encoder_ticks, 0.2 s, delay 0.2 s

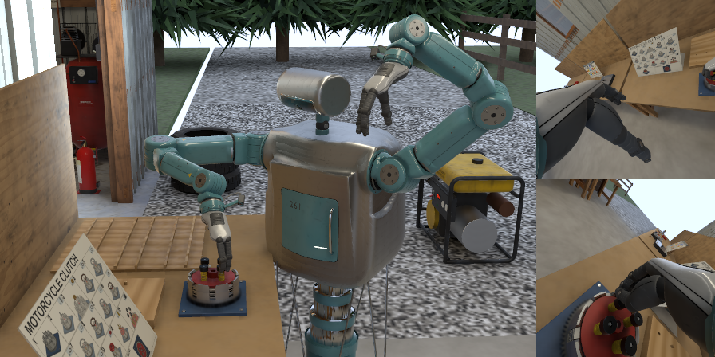R joints 101 40 -97 121 62 -49 42, 463 -36 108, 6 8 -100, 64 76 10, 0, tips 27 50 118, 24 56 125, 9 56 125. L joints 22 130 42 101 -52 93 -145, 326 307 495, 0 0 -100, -100 0 0, 96, tips 15 12 123, 21 -106 124, 4 -106 125. Torso joints 275. Base. Camera 1563 1001 776, -75 -60 -28, -63 78 0
3201,2498,943,3421,2754,1489,2530,0,27,50,118,24,56,125,9,56,125,2298,3525,2526,3198,1451,3109,395,96,15,12,123,21,-106,124,4,-106,125,275,0,0,2048

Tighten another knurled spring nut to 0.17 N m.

3201,2503,943,3426,2755,1488,2529,0,19,44,119,22,56,124,6,52,122,2299,3526,2527,3199,1453,3109,397,96,15,12,123,21,-106,124,4,-106,125,275,0,0,2048
